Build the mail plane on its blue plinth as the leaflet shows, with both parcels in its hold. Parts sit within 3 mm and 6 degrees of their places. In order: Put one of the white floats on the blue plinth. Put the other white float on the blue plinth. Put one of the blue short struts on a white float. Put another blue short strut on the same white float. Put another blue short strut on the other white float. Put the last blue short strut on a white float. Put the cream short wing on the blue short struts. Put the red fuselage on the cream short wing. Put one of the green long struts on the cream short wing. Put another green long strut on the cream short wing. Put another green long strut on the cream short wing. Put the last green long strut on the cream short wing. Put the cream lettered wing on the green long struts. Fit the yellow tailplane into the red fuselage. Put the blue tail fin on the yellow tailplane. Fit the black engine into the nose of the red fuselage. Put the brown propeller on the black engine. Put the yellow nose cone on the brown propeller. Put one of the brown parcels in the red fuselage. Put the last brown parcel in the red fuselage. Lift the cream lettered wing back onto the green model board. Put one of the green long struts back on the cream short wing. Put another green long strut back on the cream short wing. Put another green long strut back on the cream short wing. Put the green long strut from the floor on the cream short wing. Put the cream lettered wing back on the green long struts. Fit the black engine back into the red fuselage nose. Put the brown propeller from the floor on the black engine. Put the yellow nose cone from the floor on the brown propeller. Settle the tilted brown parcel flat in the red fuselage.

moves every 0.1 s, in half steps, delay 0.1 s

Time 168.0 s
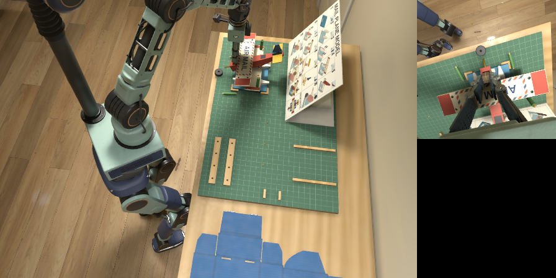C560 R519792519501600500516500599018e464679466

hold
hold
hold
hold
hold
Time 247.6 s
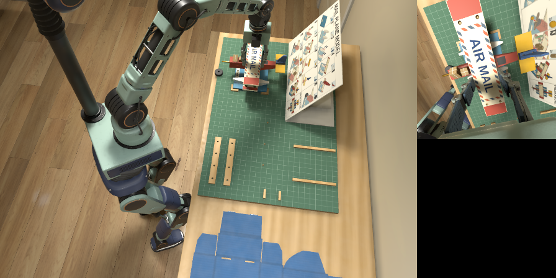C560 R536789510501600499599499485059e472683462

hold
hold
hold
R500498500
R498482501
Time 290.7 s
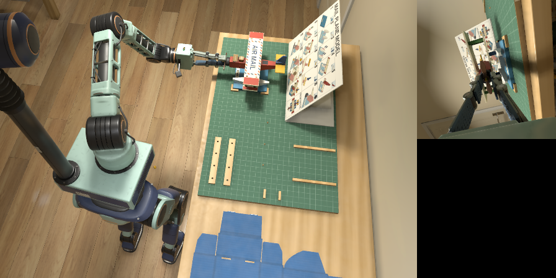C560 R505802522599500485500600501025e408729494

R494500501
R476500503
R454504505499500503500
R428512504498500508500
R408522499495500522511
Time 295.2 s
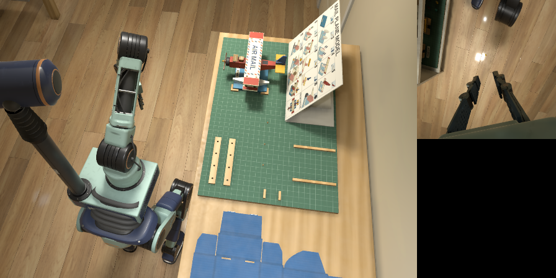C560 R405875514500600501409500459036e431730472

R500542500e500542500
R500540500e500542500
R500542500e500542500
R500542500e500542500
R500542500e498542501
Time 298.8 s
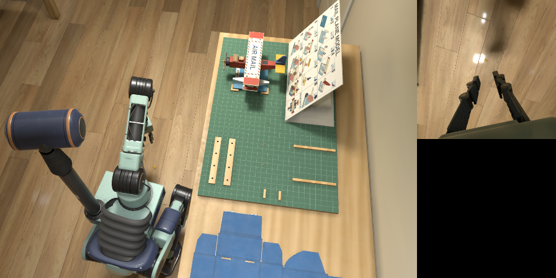C560 R406959514500600500409500458036e423807489

R502628499502498499500
R503626501
R503626501
R500620500
R500612500
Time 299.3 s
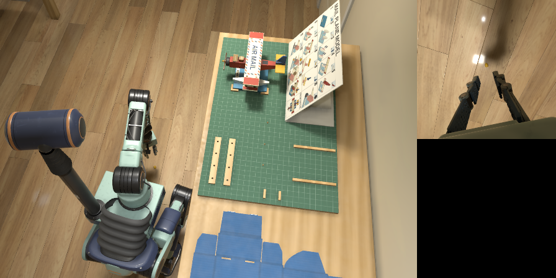C560 R407998514500600500410500457036e416845497

R503602501
R503590501
R501574502
R500560500500498500500
R501534502
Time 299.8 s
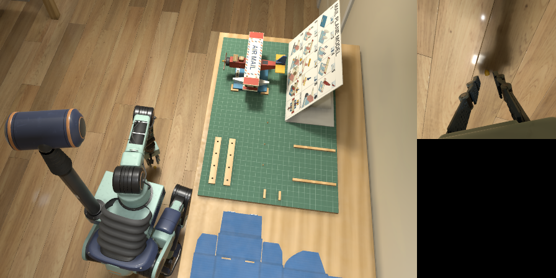C560 R407999514500600500410500457036e417866494

hold
hold
hold
R498518501503502501500
R498536501503504501500
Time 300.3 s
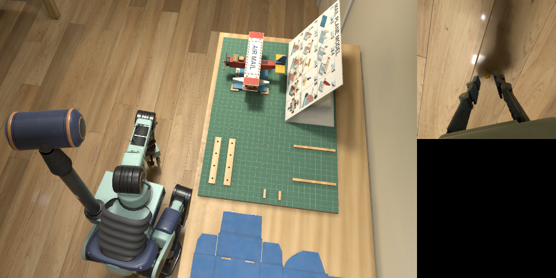C560 R407999515500600500410500457036e418873492

R499538498e508542483
R500528500
hold
R500504500
hold
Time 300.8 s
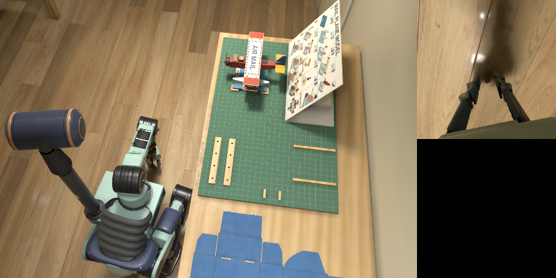C560 R407999514500600501409500458036e419880489

hold
hold
R498504501
R498508501
R499510498
R501510497
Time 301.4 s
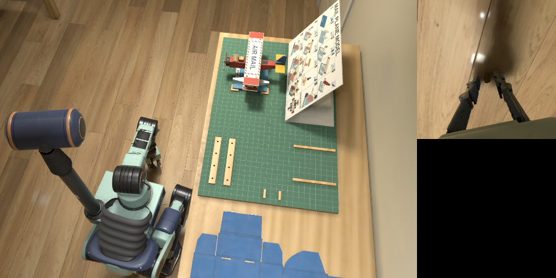C560 R407999515500600501409500458036e419881489

hold
hold
hold
R500500500500500500474
hold
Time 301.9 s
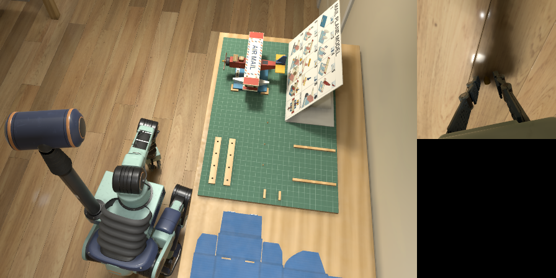C560 R407999514500600501409500458036e419882488

hold
hold
hold
R500500500500500500493
R500492500
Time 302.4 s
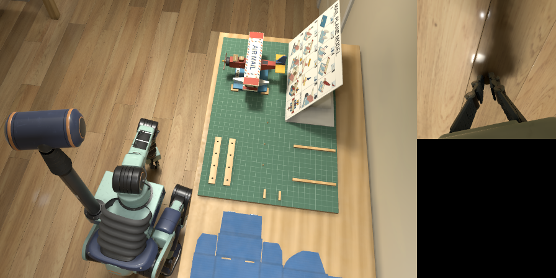C560 R407999514500600501409500458015e419882488

R500478500
R501460502
R498444501
R500426500
R499414498
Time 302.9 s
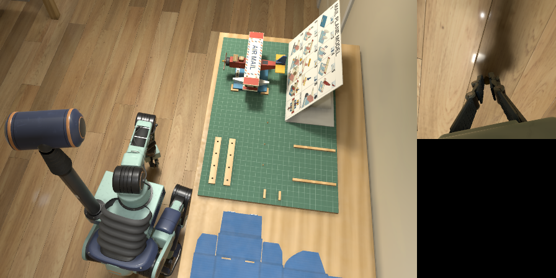C560 R407999515500600501409500458015e417872492

R499400498
R500392500
R498382501
R499378498
R500372500
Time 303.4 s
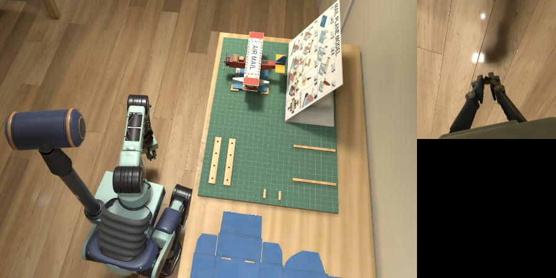C560 R407998515500600502409501458015e414843497

R500370500e540382478
R500364500
R500366500
R500366500
R500368500
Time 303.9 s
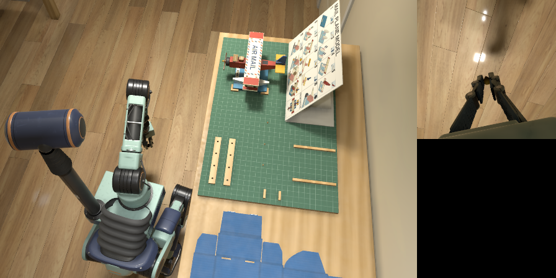C560 R407962514500600502409501458015e421809490

R499372503
R499380503
R501390502
R501394502
R500408500
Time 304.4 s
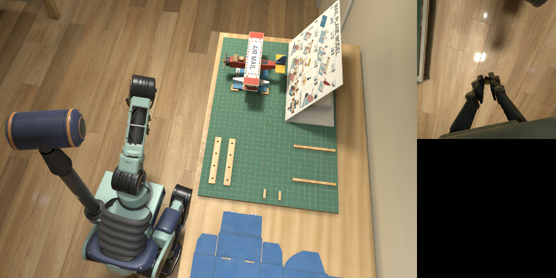C560 R407928514500600502409501458015e430784472

R498420501
R499444503
R499474503
hold
hold
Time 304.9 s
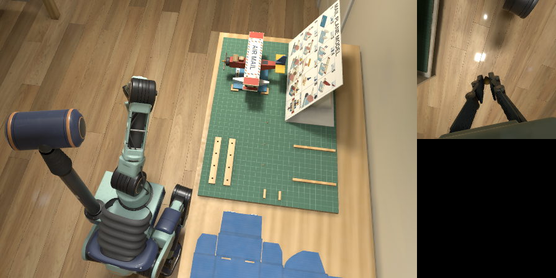C560 R407910514500600501409500458015e432774461

hold
hold
R500494500e507496500
R500486500e507488500
R500480500e503480501
R500474500e501474502
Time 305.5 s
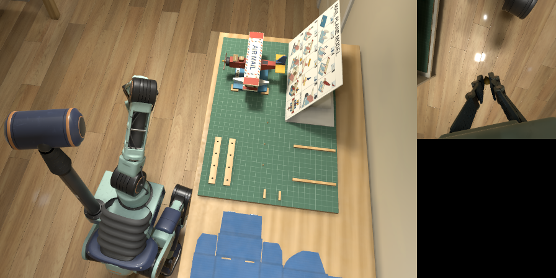C560 R407909514500600501409500459015e433773462

R500466500e498466501
R500460500e498460501
R500456500e500458500
R500450500e500454496
R500448500e499454494
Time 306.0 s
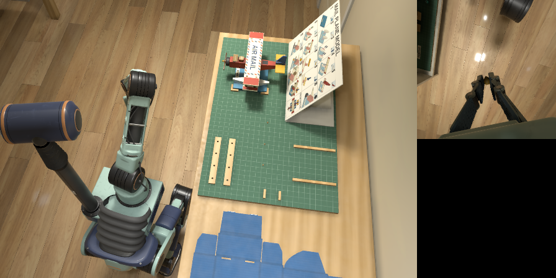C560 R407897514500600501409500458015e433761461

R500456500e501458497
R500462500e501462502
R500462500e501462502
R500458500e500458500
R500460500e500460500
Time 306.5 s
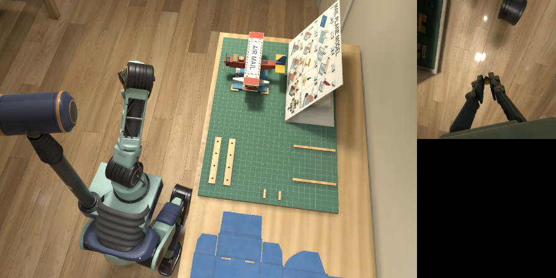C560 R407886514500600501409500458015e433752461

R500462500e500462500
R500464500e500462500
R500464500e501462502
R500460500e500460500
R500458500e500460500
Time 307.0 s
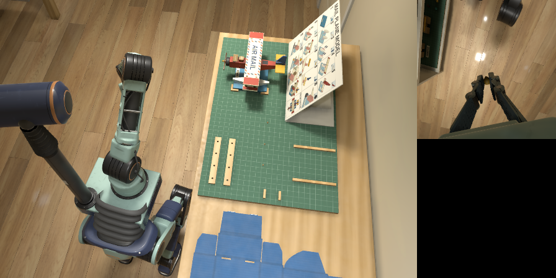C560 R407875514500600501409500458015e433741461

R500460500e500460500
R500464500e499462503
R500458500e500458500
R500458500e500458500
R500462500e501460502
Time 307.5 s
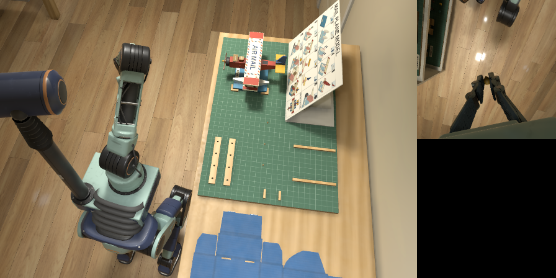C560 R407863514500600501409500458015e433727461

R500460500e500460500
R500458500e500460500
R500458500e499458498
R500460500e500460500
R500460500e500460500
